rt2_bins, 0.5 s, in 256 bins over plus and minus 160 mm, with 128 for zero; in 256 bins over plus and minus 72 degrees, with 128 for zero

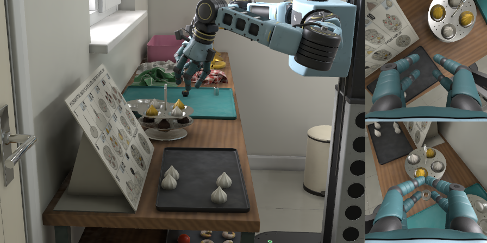R 484 2 195, 30 66 -69, 91 -41 0, 0, tips 18 -8 128, 19 5 127, -19 16 131, -19 -16 131. L 459 308 221, 28 -19 -94, -57 -82 0, 26, tips 18 21 130, 19 -21 131, -19 -21 131, -19 21 131. Base. Camera 400 1782 564, 5 -95 -30, -100 -5 1

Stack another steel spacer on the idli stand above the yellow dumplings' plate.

0 161 204 149 128 128 128 255 128 128 128 128 128 128 128 128 128 128 128 128 128 128 128 128 128 128 196 128 128 128 128 128 128 128 128 128 128 128 128 128 128 128
